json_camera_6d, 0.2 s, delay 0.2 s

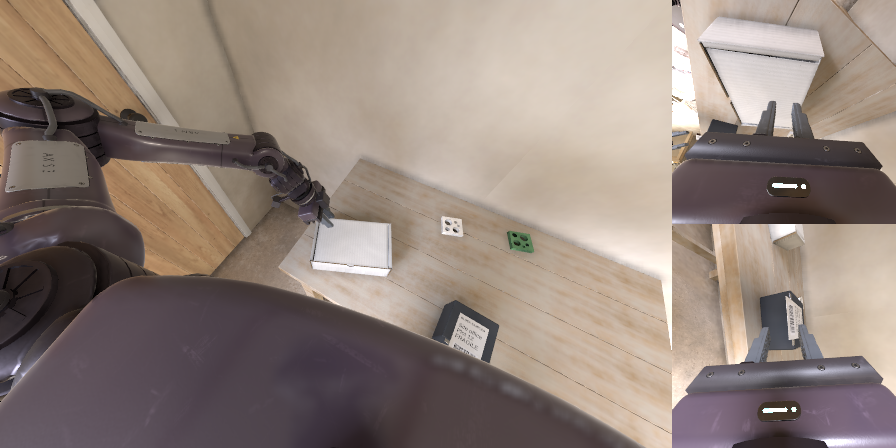R 309 379 517, 3 -68 74, 18 -72 -67, 40. L -20 -13 684, 47 48 74, 8 -86 51, 22. Base. Camera 1500, 0 -51 -86
{"right": {"position": [0.309, 0.379, 0.517], "rotation": [-0.983, -0.156, -0.099, 0.182, -0.720, -0.669], "gripper": 0.040}, "left": {"position": [-0.020, -0.013, 0.684], "rotation": [-0.881, 0.177, 0.439, 0.079, -0.859, 0.506], "gripper": 0.022}, "base": [0.000, 0.000, 0.000]}

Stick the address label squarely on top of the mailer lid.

{"right": {"position": [0.313, 0.345, 0.541], "rotation": [-0.981, -0.162, -0.104, 0.190, -0.724, -0.663], "gripper": 0.040}, "left": {"position": [-0.020, -0.014, 0.684], "rotation": [-0.881, 0.177, 0.439, 0.079, -0.859, 0.506], "gripper": 0.022}, "base": [0.000, 0.000, 0.000]}
